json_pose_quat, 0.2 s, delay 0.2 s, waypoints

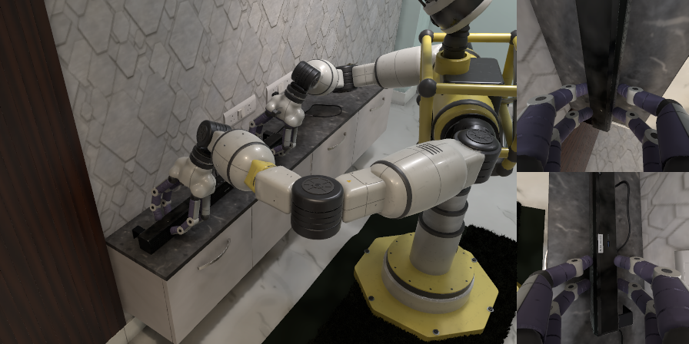R 725 -11 55, 41 24 -88, 89 -33 32, 44, tips 30 -33 233, 29 37 231, -29 41 235, -29 -41 234. L 910 486 55, 40 25 -88, -89 33 -31, 57, tips 29 43 234, 29 -40 236, -29 -35 231, -29 35 234. Camera 314 1579 1119, 22 -78 -58, -96 -26 0
{"right": {"position": [0.725, -0.011, 0.055], "rotation": [0.026, 0.778, 0.579, 0.243], "gripper": 0.044, "thumb": [0.030, -0.033, 0.233], "index": [0.029, 0.037, 0.231], "middle": [-0.029, 0.041, 0.235], "ring": [-0.029, -0.041, 0.234]}, "left": {"position": [0.910, 0.486, 0.055], "rotation": [0.242, -0.579, 0.778, -0.022], "gripper": 0.057, "thumb": [0.029, 0.043, 0.234], "index": [0.029, -0.040, 0.236], "middle": [-0.029, -0.035, 0.231], "ring": [-0.029, 0.035, 0.234]}}

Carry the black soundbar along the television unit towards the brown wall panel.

{"right": {"position": [0.726, -0.012, 0.055], "rotation": [0.026, 0.781, 0.578, 0.235], "gripper": 0.084, "thumb": [0.030, -0.055, 0.234], "index": [0.029, 0.061, 0.234], "middle": [-0.029, 0.057, 0.234], "ring": [-0.029, -0.058, 0.234]}, "left": {"position": [0.910, 0.484, 0.054], "rotation": [0.227, -0.580, 0.782, -0.027], "gripper": 0.090, "thumb": [0.029, 0.059, 0.234], "index": [0.029, -0.059, 0.235], "middle": [-0.029, -0.058, 0.234], "ring": [-0.029, 0.057, 0.234]}}
